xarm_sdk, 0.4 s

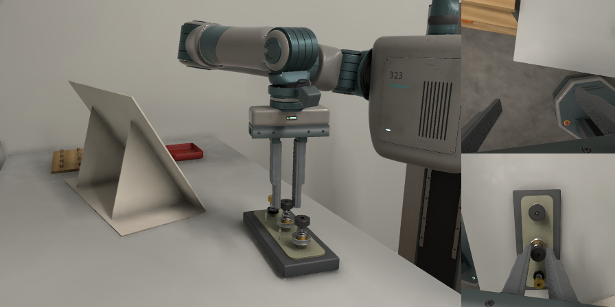R 541 -4 86, 0 0 -100, 84 -55 0, 24. L 446 372 197, 0 0 -100, 0 -100 0, 128. Base. Camera 1051 489 361, -60 -76 -26, -79 62 -1
right.set_servo_cartesian([541.2, -3.8, 85.7, 179.9, 0.1, 56.7])
right.set_gripper_position(161)
left.set_servo_cartesian([445.7, 372.3, 197.5, 179.9, 0.1, 0.0])
left.set_gripper_position(850)
base.move(0.0, 0.0, 0.0)

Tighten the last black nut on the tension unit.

right.set_servo_cartesian([540.8, -3.1, 85.9, 179.8, 0.0, -7.1])
right.set_gripper_position(2)
left.set_servo_cartesian([445.7, 372.4, 197.3, 179.9, 0.1, 0.0])
base.move(0.0, 0.1, 0.0)
